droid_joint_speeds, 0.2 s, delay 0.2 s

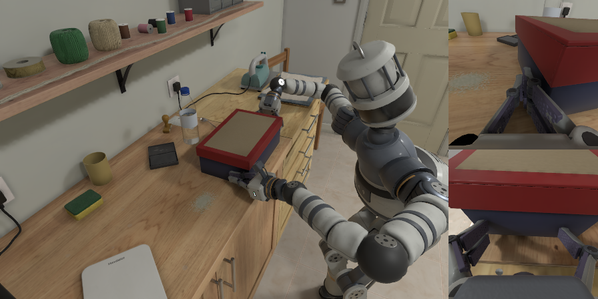R joints 131 108 91 117 -44 -65 -50, 359 -328 34, 48 70 -53, 83 -56 1, 115. L joints 130 36 74 117 19 28 88, 520 -50 32, 62 -73 -28, -75 -66 6, 0. Torso joints 351. Camera 620 670 652, -8 -82 -57, -99 14 -5

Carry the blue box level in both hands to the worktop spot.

[0.01, 0.01, 0.00, -0.08, 0.04, -0.10, -0.08, 0.01, 0.01, 0.05, -0.03, -0.05, 0.01, -0.09, -0.03, 1.00, 0.000]
